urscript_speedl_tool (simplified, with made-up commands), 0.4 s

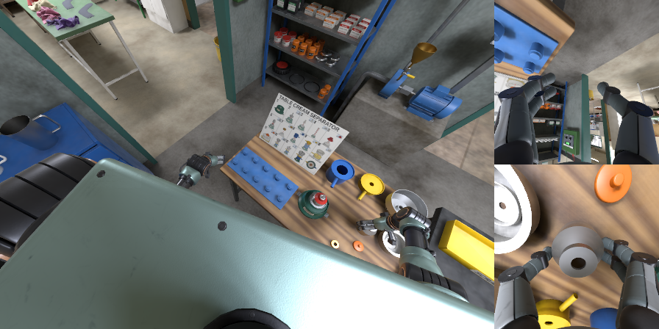R 597 861 93, -2 100 0, -100 -2 4, 69, tips 0 -43 145, 12 44 147, -12 44 146. L -176 767 432, 7 80 60, -99 0 12, 63, tips 0 41 146, 12 -39 147, -12 -39 147. Base. Camera 904, 0 89 45, 100 0 0

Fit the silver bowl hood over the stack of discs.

right: speedl(in_tool([0.001, 0.002, -0.012, 0.00, 0.00, 0.00]), a=5)
right: rq_move(151)
right: set_thumb([0.000, 0.056, -0.012])
right: set_index([0.000, -0.044, -0.006])
right: set_middle([0.000, -0.046, -0.006])
left: speedl(in_tool([0.000, 0.000, 0.000, 0.00, 0.00, 0.00]), a=5)
left: rq_move(127)
left: set_thumb([0.000, 0.000, 0.000])
left: set_index([0.000, 0.000, 0.000])
left: set_middle([0.000, 0.000, 0.000])
set_base([0.000, 0.000, 0.000])
